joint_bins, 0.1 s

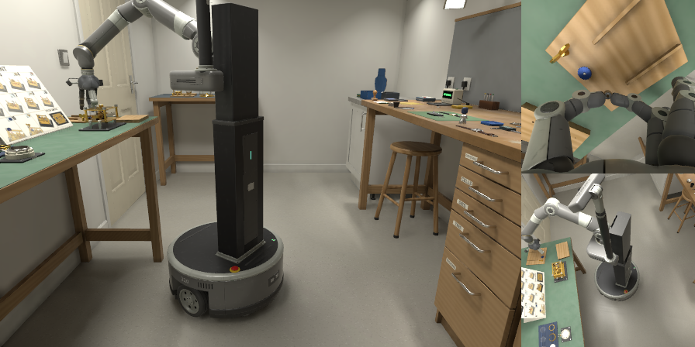R joints -6 54 24 81 -42 58 42, 673 229 929, 3 0 -100, 94 -33 3, 7, tips 0 -17 158, 30 111 168, 0 14 160, -30 110 168. Torso joints 843. Base. Camera -1026 1202 1130, 53 -79 -30, -83 -56 0

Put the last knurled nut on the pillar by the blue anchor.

133 120 139 141 122 126 109 0 128 128 128 128 126 129 128 128 128 128 126 129 127 128 128 128
